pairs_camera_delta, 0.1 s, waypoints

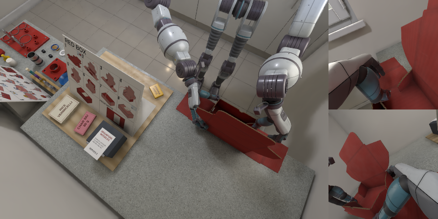R 232 17 773, 80 59 11, -53 78 -33, 119, tips 21 -17 148, 32 141 144, 8 141 149. L 434 108 726, -11 51 86, -82 -54 22, 52, tips 23 -24 153, 30 -96 154, 6 -96 155. Base. Camera 1620, -2 -37 -93

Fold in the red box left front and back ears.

R: position x=+3 y=+4 z=+4 rotation rx=-0.2 ry=-0.4 rz=+0.0 thumb thumb_x=+1 thumb_y=+32 thumb_z=+5 index index_x=-2 index_y=-16 index_z=+5 middle middle_x=-2 middle_y=-16 middle_z=+3 | L: position x=-8 y=-19 z=+6 rotation rx=+5.4 ry=+3.6 rz=-2.1 grip=+9 thumb thumb_x=+1 thumb_y=+10 thumb_z=+0 index index_x=+0 index_y=+0 index_z=+0 middle middle_x=+0 middle_y=+0 middle_z=+0 | base forward=+0 left=-1 turn_left=+0.0
